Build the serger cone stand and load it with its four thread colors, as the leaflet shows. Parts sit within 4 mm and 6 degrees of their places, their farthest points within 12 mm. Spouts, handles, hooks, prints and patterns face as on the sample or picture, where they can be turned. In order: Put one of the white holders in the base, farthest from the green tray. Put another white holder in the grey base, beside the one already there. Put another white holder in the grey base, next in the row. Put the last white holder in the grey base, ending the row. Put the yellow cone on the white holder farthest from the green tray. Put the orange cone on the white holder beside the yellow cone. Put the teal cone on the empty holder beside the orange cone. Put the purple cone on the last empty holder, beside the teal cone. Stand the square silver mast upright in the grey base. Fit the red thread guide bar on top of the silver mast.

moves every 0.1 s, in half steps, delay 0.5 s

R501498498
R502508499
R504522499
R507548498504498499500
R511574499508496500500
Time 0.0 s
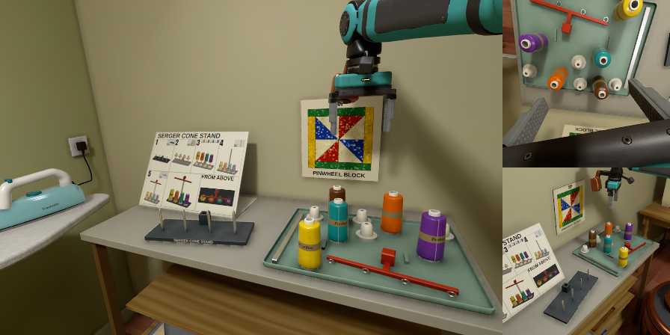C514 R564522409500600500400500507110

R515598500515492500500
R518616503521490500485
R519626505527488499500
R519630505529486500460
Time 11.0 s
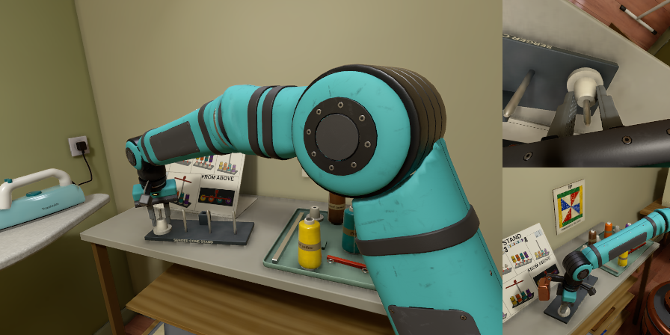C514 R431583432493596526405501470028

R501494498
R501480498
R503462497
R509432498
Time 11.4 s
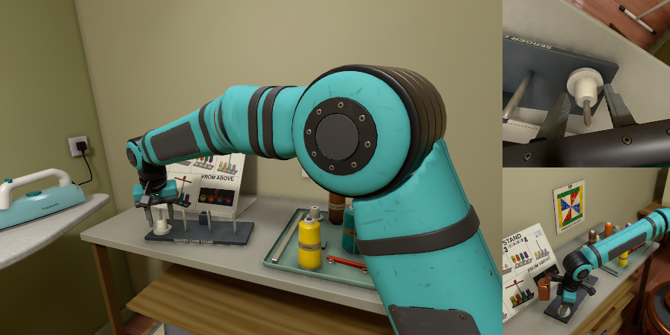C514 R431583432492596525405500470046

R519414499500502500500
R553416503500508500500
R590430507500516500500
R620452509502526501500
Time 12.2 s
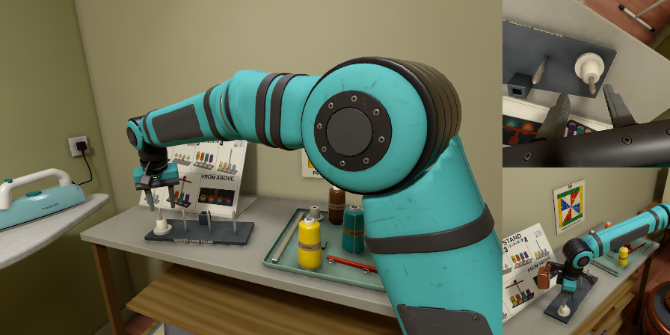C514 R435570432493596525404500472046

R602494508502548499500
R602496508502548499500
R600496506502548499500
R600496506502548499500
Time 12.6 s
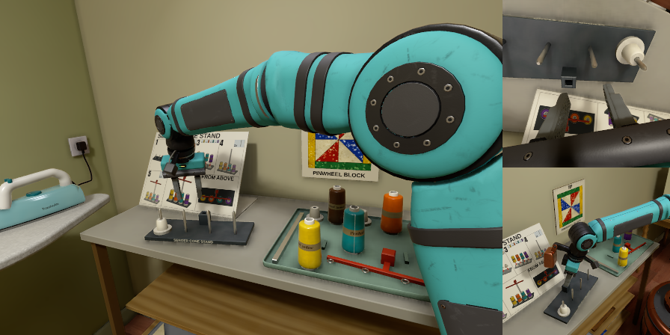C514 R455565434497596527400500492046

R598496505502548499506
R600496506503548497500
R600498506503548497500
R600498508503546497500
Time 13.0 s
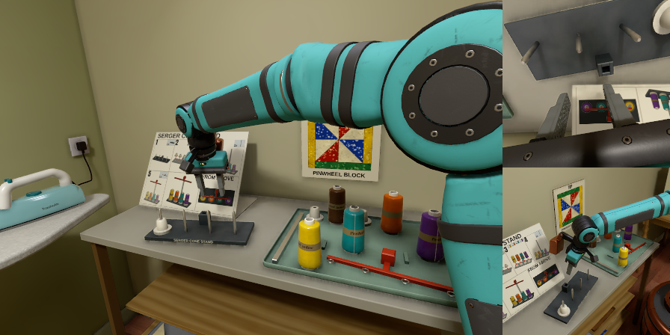C514 R472564436505596528402500519046

R600496506502546499500
R599496503502548499500
R599496503502548499500
R598498505503548497500
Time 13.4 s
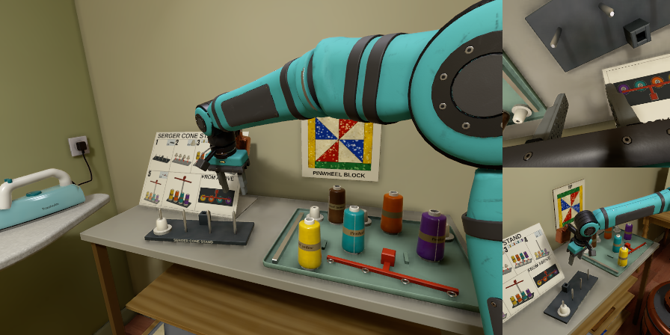C514 R488564437513595526411500546052

R600502506501548496500
R604506507501548496500
R611510504501546496500
R619516507501540498500
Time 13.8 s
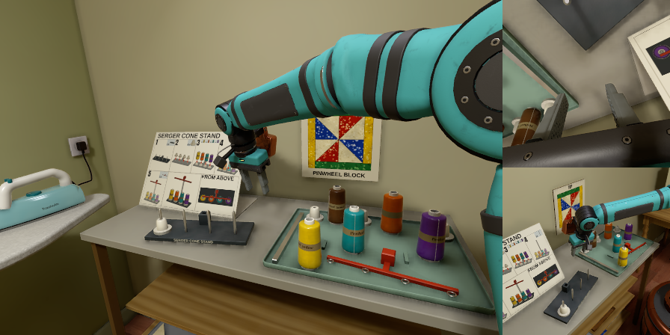C514 R505564438521595523427500568052

R619524507501534498500
R604534507501524498500
R582542505501516498500
R551540502
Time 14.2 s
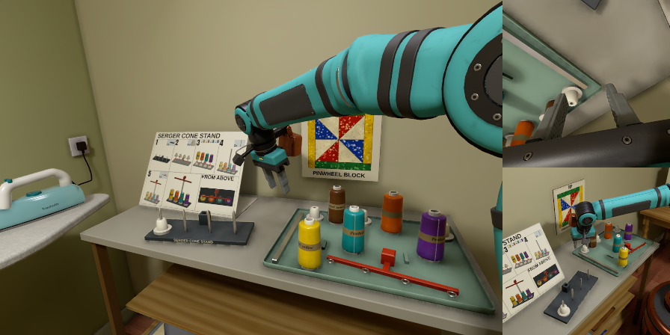C514 R521565440528595517448500586052

R529532502
R511520499
R504508499
hold
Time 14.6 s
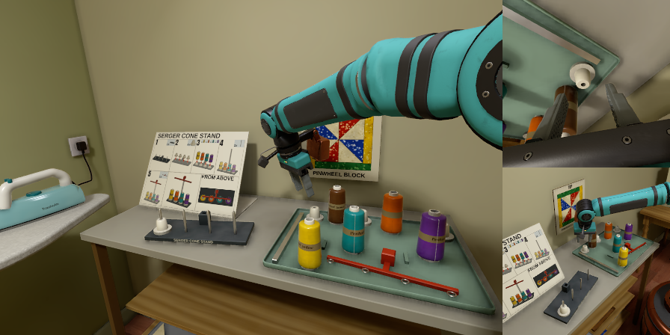C514 R540570441531594512465500594052

hold
R504512499
R506526500
R508540500
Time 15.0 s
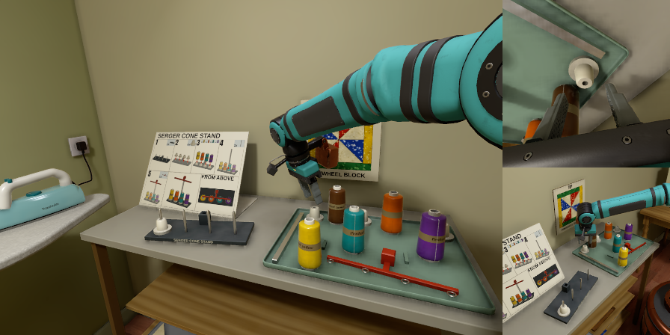C514 R545576441532594511467500594052

R508544500
R506538500
R506530500
hold
R502506499
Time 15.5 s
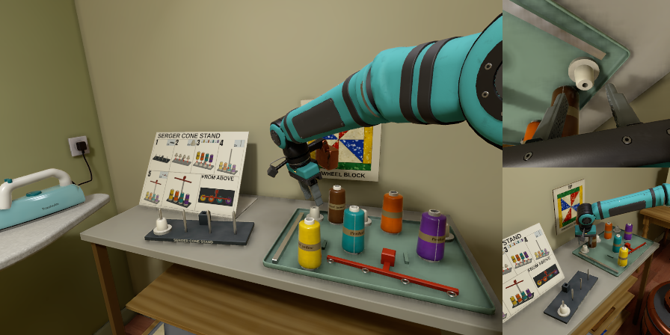C514 R545578442532594511467500594052

hold
R501498498500502500471
hold
hold
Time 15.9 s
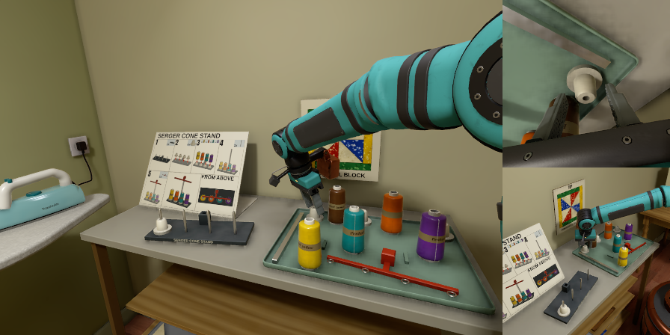C514 R546584442532594511467500594052

hold
hold
R502498499500500500492
hold
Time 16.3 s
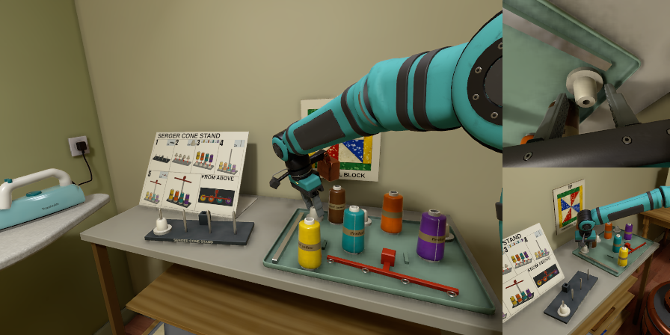C514 R546586442532594511467500595040

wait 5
R501482498
R501464498500498500500
R495432496500496500500
R485410496500490500500
R461396491500482500500
R438396491502472501500
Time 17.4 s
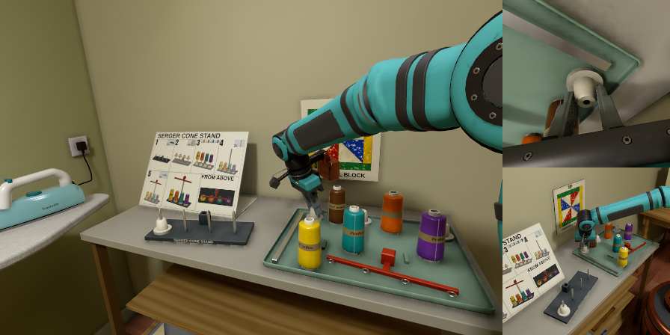C514 R546585442532594511468500595028

R420412488502462501500
R414434488500456500500
R412456488500454500500
R412468488500454500500
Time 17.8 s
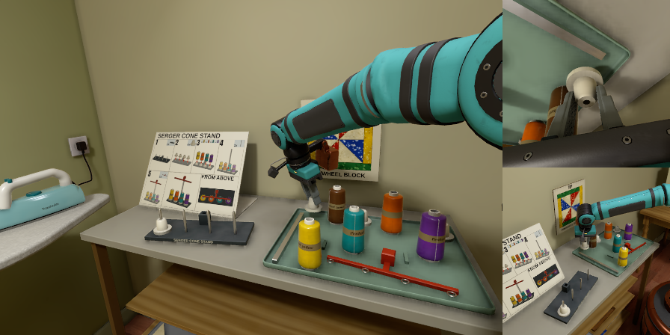C514 R545575442532594512465500594028

R410476487499452502500
R411482485499452502500
R410486487499452502500
R408490486501452502500
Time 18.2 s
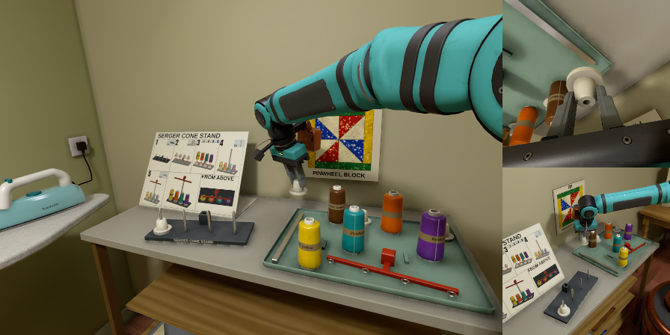C514 R532561440529594518446500584028

R408492486501454502500
R409496485501454502500
R409496485499454502500
R409498485500452500500
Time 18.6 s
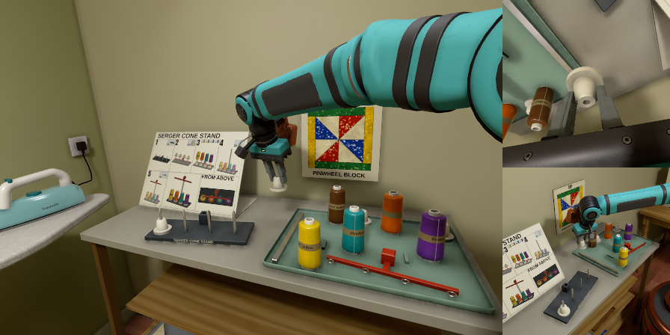C514 R517558438523594525425501566028

R407496484500452500500
R407498484500452500500
R407498484499452502500
R409500485499452502500
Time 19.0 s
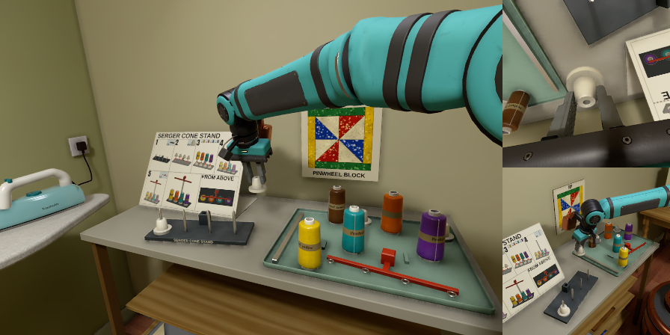C514 R501557436515594531410500544028

R403500483499454502500
R397500481499454502500
R388504479499458502500
R385508480499464502500
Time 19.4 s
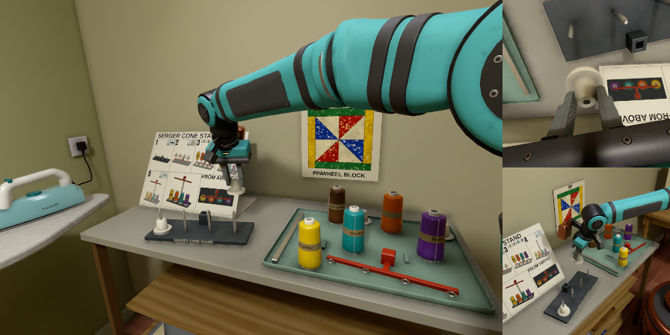C514 R485557434507594533402501517028

R393512480501474502500
R411516483501484502500
R443520488
R469520491
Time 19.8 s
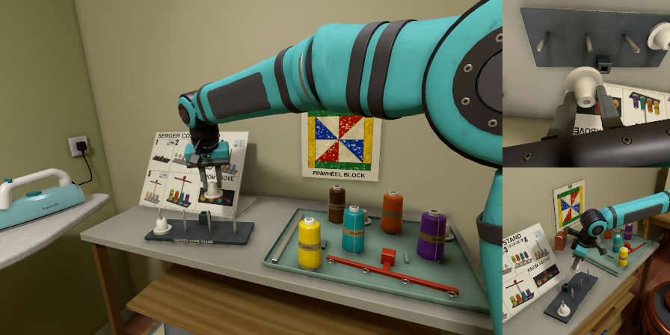C514 R469558432497594534400501490028

R489514495
R499508498
hold
R502498499
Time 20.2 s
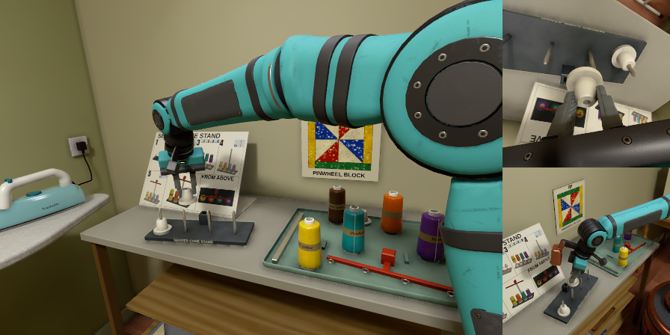C514 R451560429492594533403500476028

hold
hold
hold
R501502498
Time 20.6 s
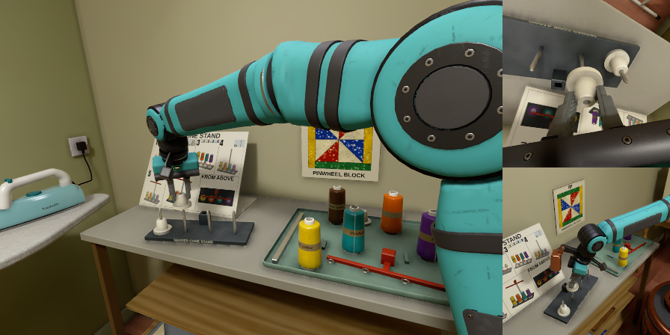C514 R449563428491594533403500475028

R501508498499500498500
R501514498
R502518499
R502522499
R503526497
R503536497
R501546498
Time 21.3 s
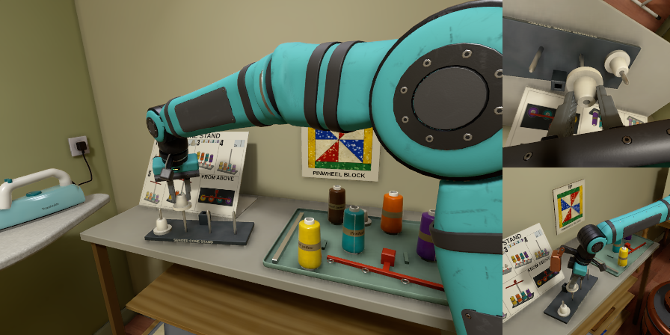C514 R449564429492594533403500475028

R502552499
R501556498
R501548498
R501540498
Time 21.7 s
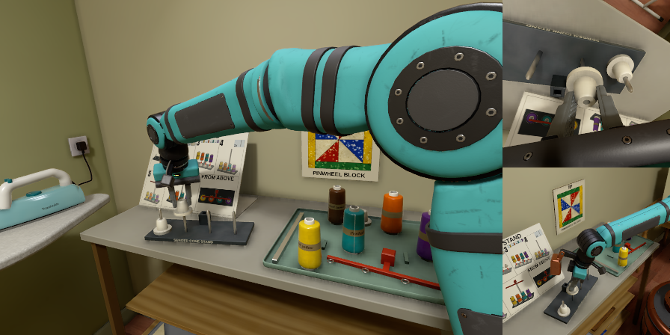C514 R449569429492594532403501475028

R501528498
R502518499
hold
R502502499
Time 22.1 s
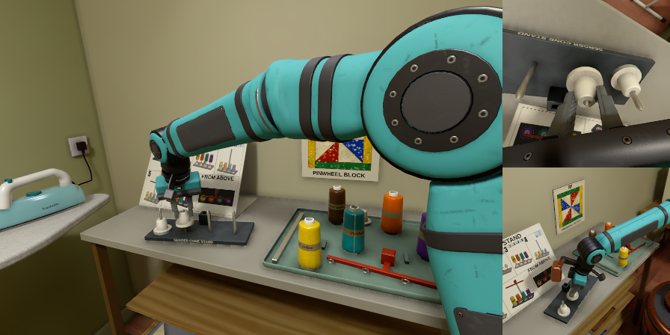C514 R449578429492594532403501475028

hold
hold
R501498498500500500518
hold
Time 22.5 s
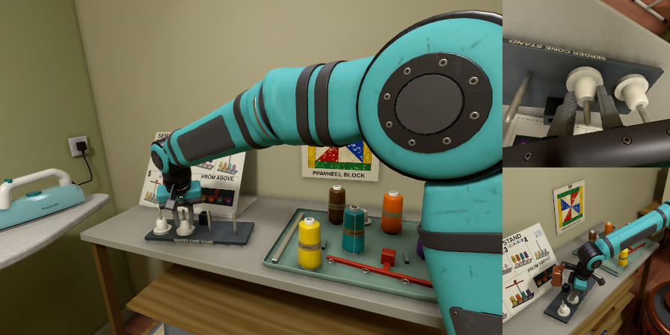C514 R449583429492594533403501475028

hold
hold
R503488497
R503472497
R503446497
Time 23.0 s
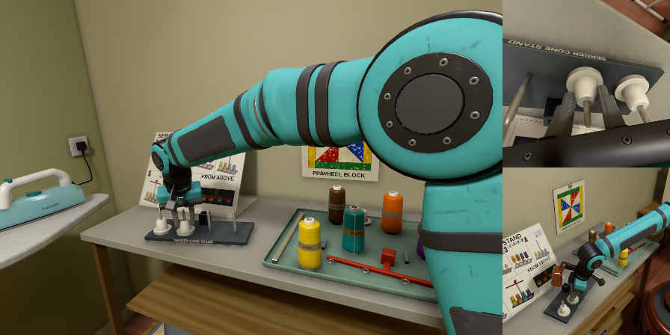C514 R449583429492594533403500475043

R502418499
R515396498
R535382500
R565386498500498500500
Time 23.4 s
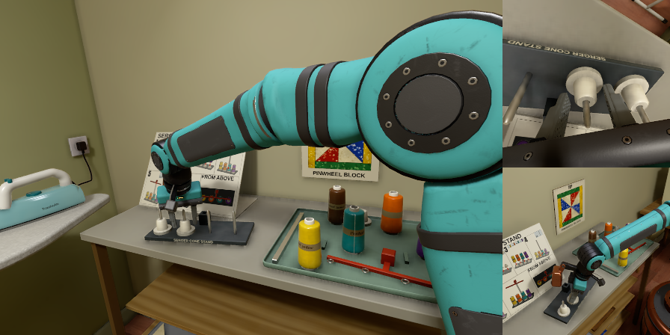C514 R449583429492594532403501475046

R594402500
R615424499498496499500
R629446499496496499500
R638464498496496499500
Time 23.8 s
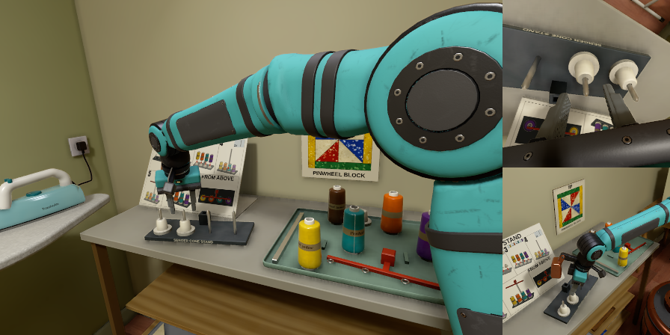C514 R450570429492594532403501475046

R642476499496494499500
R644486497496494499500
R644492499496494499500
R642496499496496499500
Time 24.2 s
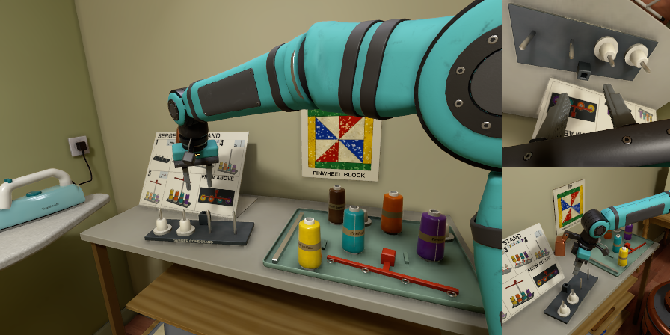C514 R468554429492595531404500474046

R642496499497496497500
R644498497497494497506
R644498497497494497500
R644498497496494499500
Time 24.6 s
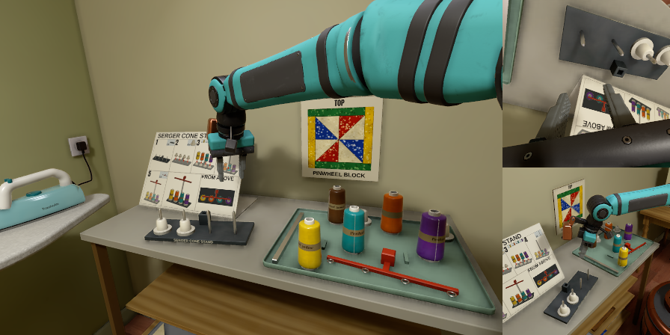C514 R488551429491595529404500471046

R644496499496496499500
R644498499497496497500
R644498499497494497500
R644504499497494497500
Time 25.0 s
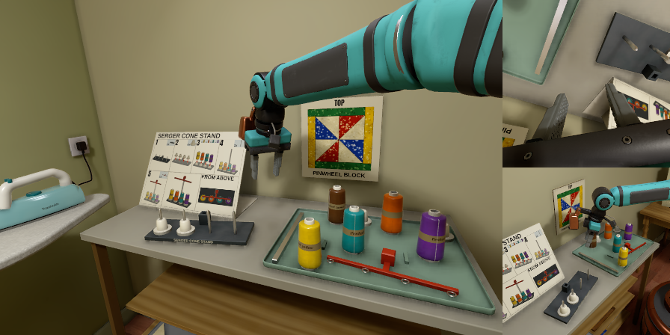C514 R511551429491596527405500468052

R644512499497494497500
R639524502497496497500
R634536503497496497500
R624556504
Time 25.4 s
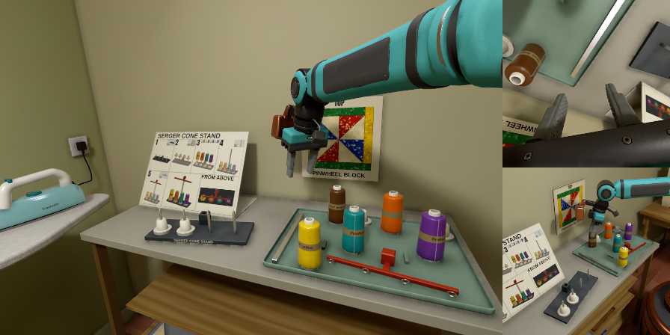C514 R535551429490596524406500465052

R607576505497498497500
R579588506
R550588506
R526574505
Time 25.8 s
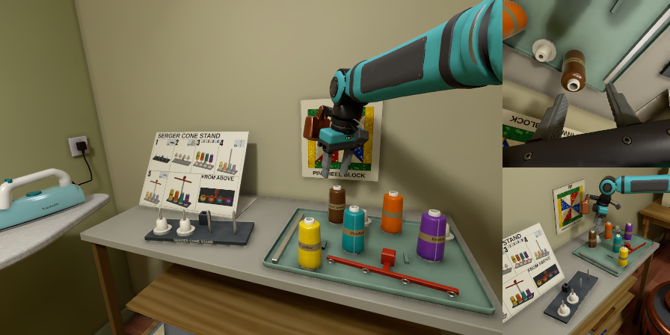C514 R559554429490597522408500462052

R512556503
R504534501
hold
R501504498
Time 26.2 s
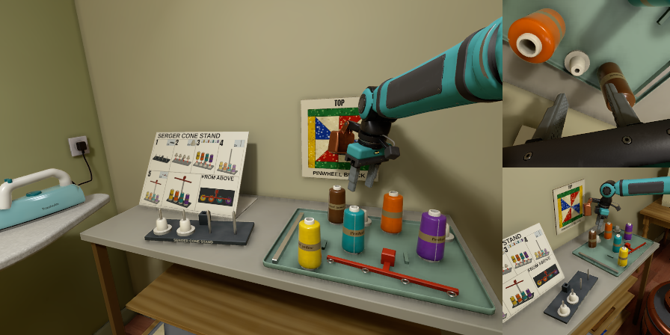C514 R576566430491597520408500461052

hold
hold
hold
hold
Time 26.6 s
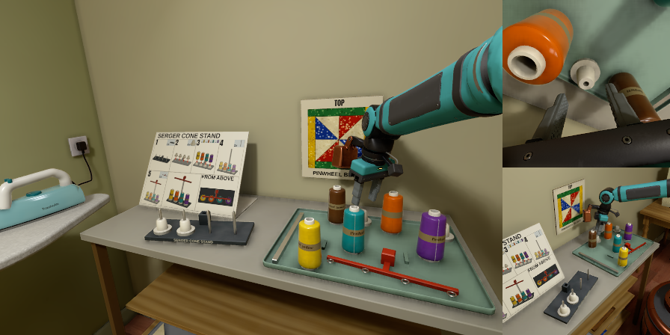C514 R578576431491598520408500461052

hold
R498498499
hold
hold
R499498498
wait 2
R498510499
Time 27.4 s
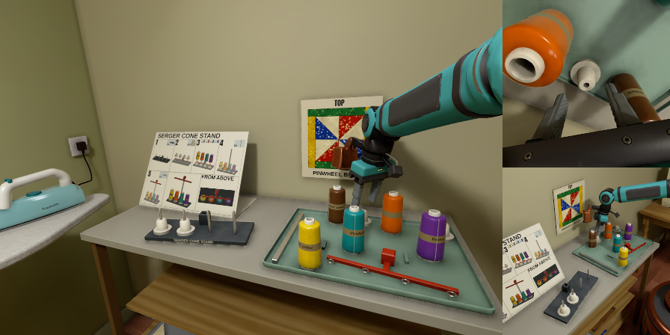C514 R578576431492598520408500461052

R498524499500498500500
R498540501
R499544502
R499538502
R500528500
R499516498
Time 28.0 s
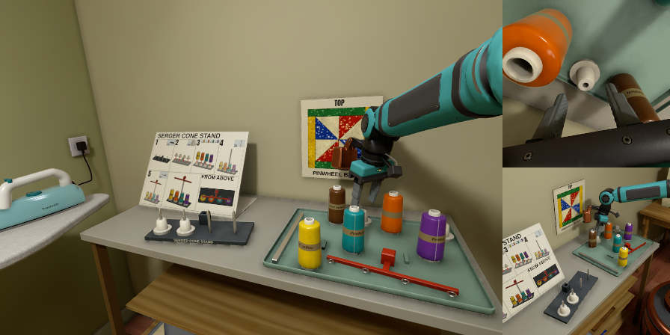C514 R577576431492598520408500461052

hold
hold
R501498498500500500471
hold
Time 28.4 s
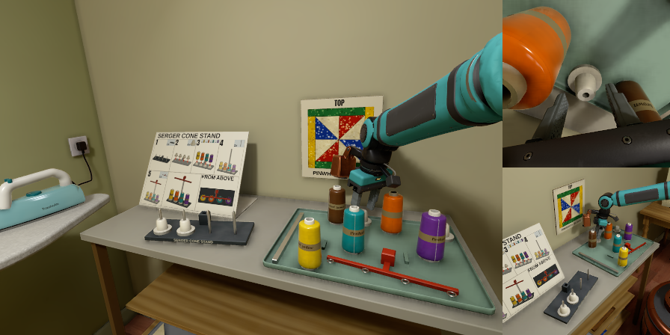C514 R577583432491598520408500460052

hold
hold
hold
R500498500502500501492
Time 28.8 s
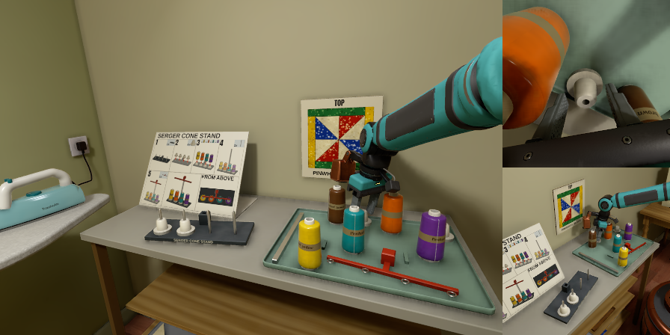C514 R577586432491598520408500460052

hold
hold
R499498498500500500504
hold
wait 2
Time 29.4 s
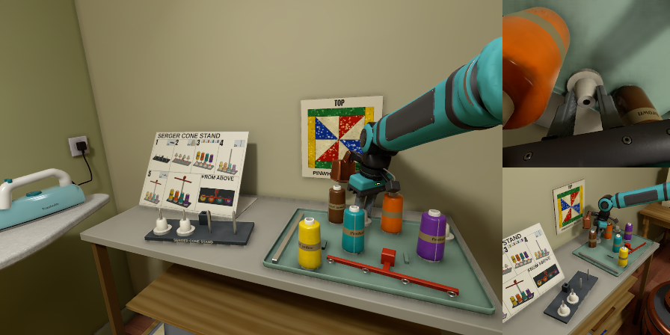C514 R577586432491598520408500460028

hold
R501480498
R501460498
R501428498
R499402498
R494380498
R482370497
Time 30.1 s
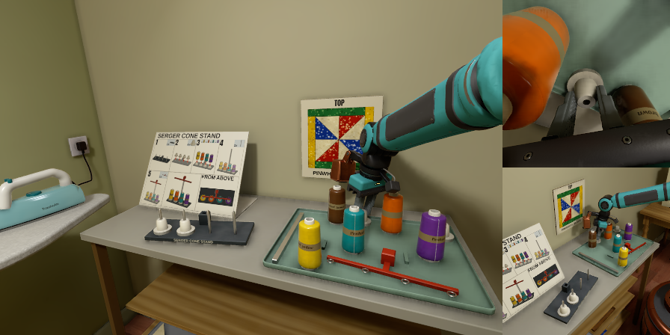C514 R577586432491598520408500460028

R450382494500502500500
R415404492
R384440490
R368468490
